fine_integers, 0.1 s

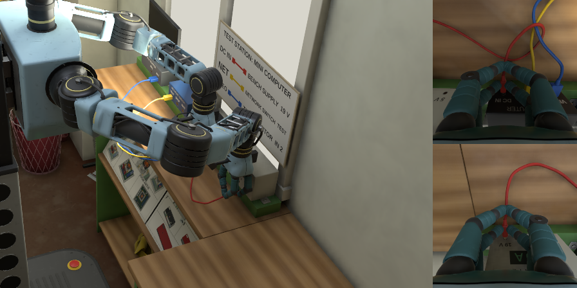R 443 -317 61, -3 0 -100, 0 100 0, 0, tips 19 -3 131, 19 6 132, -19 10 130, -19 -10 130. L 444 -115 61, -1 -1 -100, 0 100 -1, 0, tips 19 3 129, 19 -5 130, -19 -13 131, -19 7 131. Base. Camera -292 -1398 1168, 42 69 -59, 88 -46 10
44312,-31708,6113,-6,-31099,7,0,1876,-277,13108,1857,595,13177,-1857,989,12980,-1857,-973,13008,44401,-11528,6060,58,-31347,130,0,1897,346,12892,1857,-536,13048,-1857,-1261,13118,-1857,693,13058,0,0,0

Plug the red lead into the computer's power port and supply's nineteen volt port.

45035,-31759,6037,-16,-31131,20,0,1863,3463,9850,1857,-4192,7683,-1857,-3591,8317,-1857,3678,8232,45080,-11566,6004,66,-31371,133,3,1886,-2946,10196,1857,4084,8032,-1857,3715,8087,-1857,-4021,7945,26,-6,4
